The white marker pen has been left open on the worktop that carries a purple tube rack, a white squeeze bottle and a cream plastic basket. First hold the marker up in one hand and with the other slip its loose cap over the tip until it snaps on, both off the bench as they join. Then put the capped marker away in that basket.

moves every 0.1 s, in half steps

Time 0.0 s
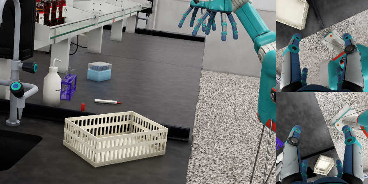C514 R565544718500600500522500402126t500427623i572500623m500572623r428500623e612515766 L568541631500600501478499598126t500573623i573500623m500427623r427500623e623504587

R502498501 L502498501
R502500501 L502500501
R500508500e485526505 L502508501e489518490
R500520500e474548508 L500520500e482534485
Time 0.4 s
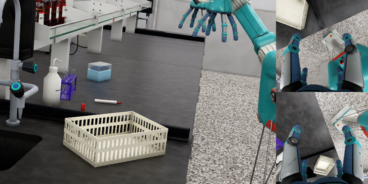C514 R565545718500600501522500402126t500427623i572500623m500572623r428500623e611517767 L568542631500600501479499598126t500573623i573500623m500427623r427500623e622505586

R498532499e474560508 L496532499e480546485
R500536500e475562506 L500536500e482550485
R504544501e476568507 L503544499e481554483
R502552501e476570508 L502552501e479556480
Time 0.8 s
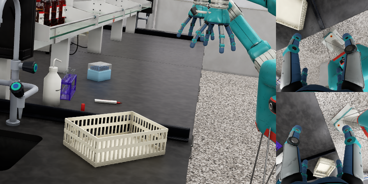C514 R565555718500600501522501402126t500427623i572500623m500572623r428500623e606530768 L567552631500600501478499598126t500573623i573500623m500427623r427500623e618516583

R500552500501500498500e479566505 L499552502501500498500e481554483
R500542500e484554503 L500542500e484548490
R503536499e489548500 L502534501e488544492
R503534499e493544502 L504532501e488544492
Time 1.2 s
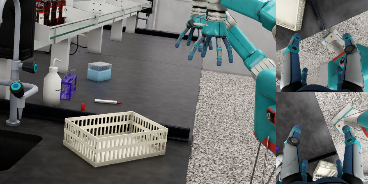C514 R564565718501600501522501402126t500427623i572500623m500572623r428500623e602543769 L567562631501600501478499598126t500573623i573500623m500427623r427500623e614527580

R500536500e496542501 L502538501e487546489
R500536500e497540501 L500538500e487546489
R502536501e497540501 L502536501e488544492
R502538501e497542501 L502536501e486546491
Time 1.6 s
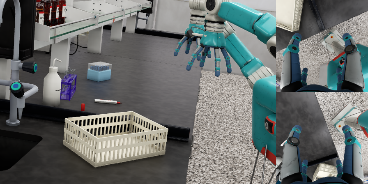C514 R564574718501600501522501402126t500427623i572500623m500572623r428500623e601552770 L567571631501600501478499598126t500573623i573500623m500427623r427500623e612537578

R502540501e497542501 L502540501e484548490
R502538501e497542501 L502540501e486548491
R502536501e497542501 L503538499e486548491
R503540499e497544501 L503540499e482550490
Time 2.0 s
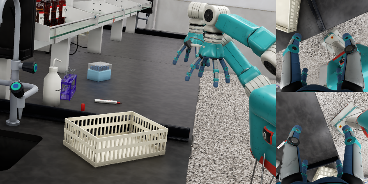C514 R564582718501600501522501402126t500427623i572500623m500572623r428500623e600561770 L567579631501600501478499598126t500573623i573500623m500427623r427500623e608547576

R503540499e497544501 L502540501e482550491
R502538501e497542501 L501538503e484550492
R502536501e497542501 L504536501e484548492
R502538501e497542501 L504536499e482550491
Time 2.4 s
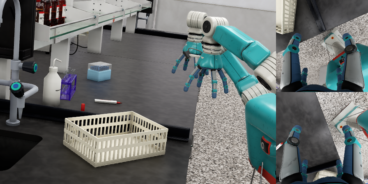C514 R564591718501600501522501402126t500427623i572500623m500572623r428500623e600570770 L567588631501600501478499598126t500573623i573500623m500427623r427500623e605558574

R502538501e499542502 L502536501e482552491
R504536501e497542501 L504534501e481552493
R500532500e492542499 L504528501e482550496
R496526499501500498500e489534496 L504518501499500502500e486540497
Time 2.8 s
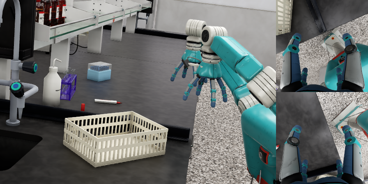C514 R564600718501600501522501402126t500427623i572500623m500572623r428500623e599579770 L567596631501600501478499598126t500573623i573500623m500427623r427500623e601569573

R496516499e492520497 L506508502e488526498
Le494512498
hold
hold
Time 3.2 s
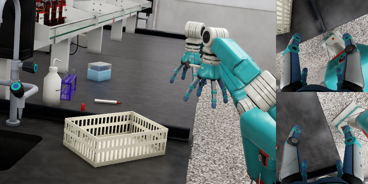C514 R563601717502600501522501402126t500427623i572500623m500572623r428500623e598582770 L568597631500600501478499598126t500573623i573500623m500427623r427500623e600572573

hold
R502498501 L502498501
hold
hold
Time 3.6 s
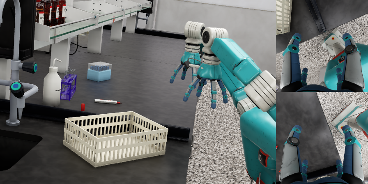C514 R563601717502600501522501402126t500427623i572500623m500572623r428500623e598582770 L568597631500600501478499598126t500573623i573500623m500427623r427500623e599572573

hold
hold
R494500500498506499500t500503500i497500500m500497500r503500500
R484500498496514501500t500512500i489500500m500489500r511500500
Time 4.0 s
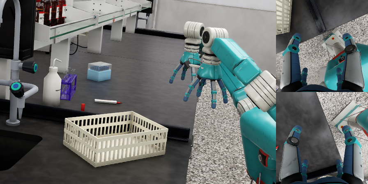C514 R562602717502600500519500402126t500430623i570500624m500570624r430500624e598582770 L568597631500600501478499598126t500573623i573500623m500427623r427500623e599572573

R472502496493524502500i488500500m500488500r512500500
R462502493490530503500t500510499i490500499m500490499r510500499e482510496
R456504491490534503500t500507499i490500499m500490499r510500499e476514496
R454506492489536502500t500506500i489500500m500489500r511500500e479512495
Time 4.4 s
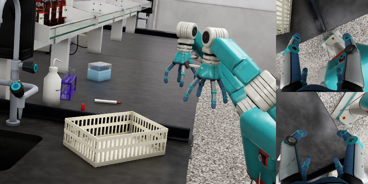C514 R554603716500600493496493400099t500443623i556500623m500556623r444500623e594583769 L568597631500600501478499598126t500573623i573500623m500427623r427500623e599572573

R456504493489538502500t500505500i488500500m500488500r512500500e485506495
R454502492490538503500t500505500i488500500m500488500r512500500
R454502492490536505500t500507500i488500500m500488500r512500500
R454504492488536504500t500508500i488500500m500488500r512500500
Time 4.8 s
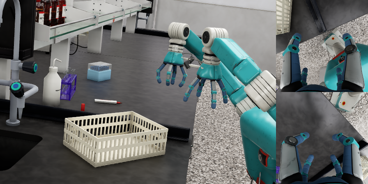C514 R543604714494599486469485406078t500450623i542500623m500542623r458500623e591584768 L568597631500600501478499598126t500573623i573500623m500427623r427500623e599572573

R456504493488538504500t500509500i488500500m500488500r512500500
R454504492490538503500t500509500i488500500m500488500r512500500
R454504492490536503500t500512500i495500500m500495500r505500500
R454504492488536504500t500512500i495500500m500495500r505500500
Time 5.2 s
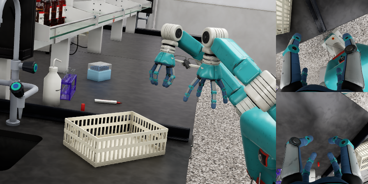C514 R533605712487597481445477420054t500463623i531500623m500531623r469500623e589584766 L568597631500600501478499598126t500573623i573500623m500427623r427500623e599572573

R456504493488538504500t500511500i497500500m500497500r503500500
R456504491489538502500t500507498i486500496m500486496r514500496
R455504490490536503500t500502500i498500500m500498500r501500500e492492487
R454502492490536505500t500508498i489500497m500489497r511500497
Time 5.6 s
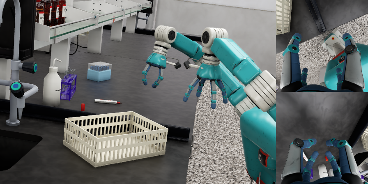C514 R522607710479595478426470440039t500471622i523500622m500523622r476500622e586583763 L568597631500600501478499598126t500573623i573500623m500427623r427500623e599572573

R456502491490538505500t500501501i505500502m500505502r495500502
R456504493489538502500i505500501m500505501
R454504492489536502500
R455502490488536504500
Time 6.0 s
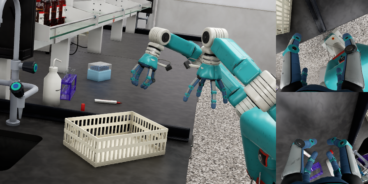C514 R512608708471593477413464466041t500473623i527500623m500527623r473500623e584583760 L568597631500600501478499598126t500573623i573500623m500427623r427500623e599572573

R455504490490538505500r499500500
R456504491490538503500
R456502493489536502500
R454504492488536504500e487490476
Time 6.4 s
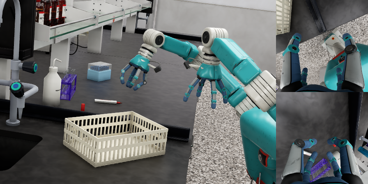C514 R501609707463590479408461494042t500473623i528500623m500528623r473500623e580582756 L568597631500600501478499598126t500573623i573500623m500427623r427500623e599572573

R455504490490536505500e486490474
R455500489490536505500
R455504490489538502500
R456506493489538502500
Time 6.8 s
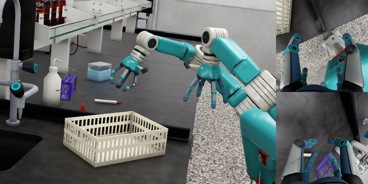C514 R491610705455588483412459523042t500473623i528500623m500528623r473500623e576581750 L568597631500600501478499598126t500573623i573500623m500427623r427500623e599572573

R456506491490536505500
R455510490490536505500
R455518490488536504500
R456528491490536503500
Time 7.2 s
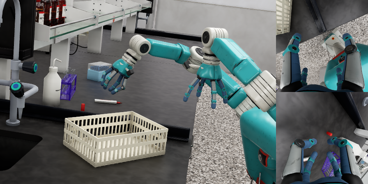C514 R481614703449585489423460549042t500473623i528500623m500528623r473500623e571582743 L568597631500600501478499598126t500573623i573500623m500427623r427500623e599572573

R464530494490532503500
R470528494492526504500e483506475
R480520495495518502500e490502480
R489512496497512501500
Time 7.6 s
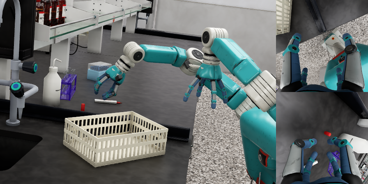C514 R475620702446584494433461563042t500473623i528500623m500528623r473500623e567583738 L568597631500600501478499598126t500573623i573500623m500427623r427500623e599572573

R494506500497506501500
hold
R500498500500502500500
hold
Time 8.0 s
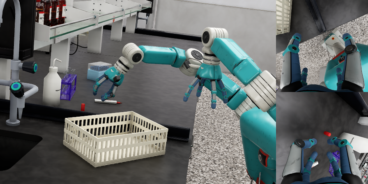C514 R474621702446584496435462566042t500473623i528500623m500528623r473500623e567584737 L568597631500600501478499598126t500573623i573500623m500427623r427500623e599572573

hold
hold
hold
hold
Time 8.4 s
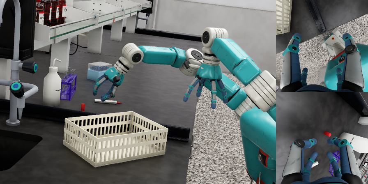C514 R474621702446584496435462566042t500473623i528500623m500528623r473500623e567584737 L568597631500600501478499598126t500573623i573500623m500427623r427500623e599572573

R503494499
R504492499
hold
hold
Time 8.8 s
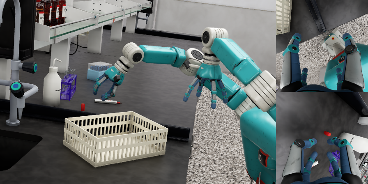C514 R474620702446584496435462566042t500473623i528500623m500528623r473500623e567584737 L568597631500600501478499598126t500573623i573500623m500427623r427500623e599572573

hold
R489496496t500501500i499500500m500499500r502500500
R475496493t500509497i487500496m500487496r514500495
R458498487t500503500i497500500m500497500r503500500
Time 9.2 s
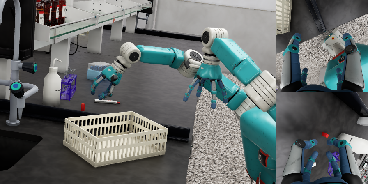C514 R470620701446584496435462566032t500477622i522500622m500522622r479500622e565585734 L568597631500600501478499598126t500573623i573500623m500427623r427500623e599572573

R448500484t500508497i488500496m500488496r512500495
R455508484498500499500t500498502i503500502m500503502r495500502
R467518491i504500502r495500502
R482516498500500500500m500506502
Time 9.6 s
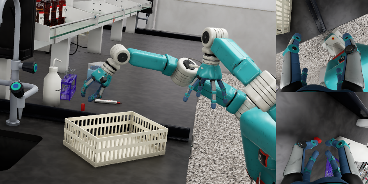C514 R461623698447585495435463566032t500477623i523500623m500522623r477500623e558592721 L568597631500600501478499598126t500573623i573500623m500427623r427500623e599572573

R490510499t500498500
R496504501
R497502501
hold
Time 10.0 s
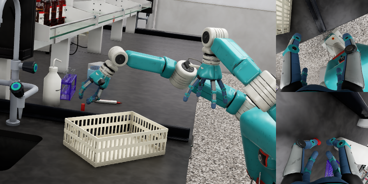C514 R460625698447585495435463566035t500476623i524500623m500524623r476500623e557595718 L568597631500600501478499598126t500573623i573500623m500427623r427500623e599572573

hold
hold
R500508500
R496520501t500504500i495500500m500496500r505500500
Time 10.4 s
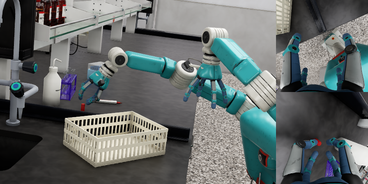C514 R459626698447585495435463566035t500476623i524500623m500524623r476500623e557595718 L568597631500600501478499598126t500573623i573500623m500427623r427500623e599572573

R493530502t500512500i488500500m500489500r512500500
R494530500i488500500m500489500r512500500
R496528501t500502499i496500498m500497499r504500498
R496522501t500505498i490500496m500491497r510500496
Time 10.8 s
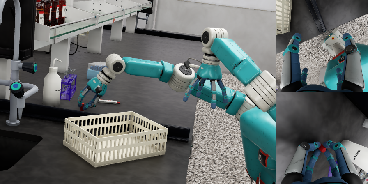C514 R458633698447584495435463566017t500485623i514500623m500515623r486500623e555598719 L568597631500600501478499598126t500573623i573500623m500427623r427500623e599572573

R499512502t500501500i498500499m500499500r502500499
Rt500505499i493500498m500494498r506500498
R502500501t500507497i487500494m500490495r510500495
Rt500509495i484500491m500487492r514500493
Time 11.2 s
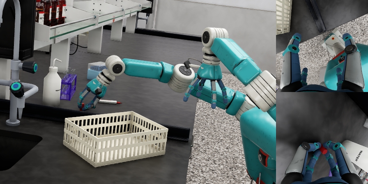C514 R458634698447584495435463566012t500487622i512500623m500512622r488500622e555599720 L568597631500600501478499598126t500573623i573500623m500427623r427500623e599572573

Ri485500492m500488494
hold
Rm500490495
hold
hold
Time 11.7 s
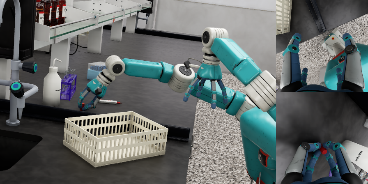C514 R458634698447584495435463566010t500488622i512500622m500512621r489500622e555599720 L568597631500600501478499598126t500573623i573500623m500427623r427500623e599572573

R506484500 L502498494t500492500i491500500m500509500r509500500
R515466499 L500498487t500488500i488500500m500512500r512500500e507494486
R533442497500500500500e522452522 L501500479t500489500i489500500m500511500r511500500e512490479
R553428493501500498500 L505500474499498502500t500491499i490500499m500510499r510500499e511492474
